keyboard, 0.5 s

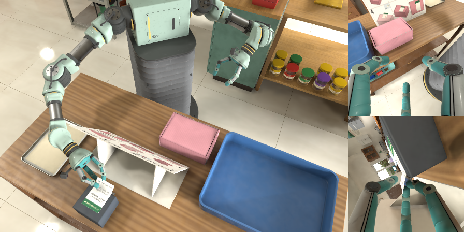R -279 973 381, 72 31 -63, 39 57 72, 15, tips 0 -29 150, 8 4 147, -8 4 147. L 231 892 832, -60 63 -49, -77 -30 56, 81, tips 0 48 147, 42 -24 147, -42 -24 147. Base. Camera 1060, 0 82 57, 100 0 0

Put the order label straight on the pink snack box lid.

R> x9 thumb 0 11 -2
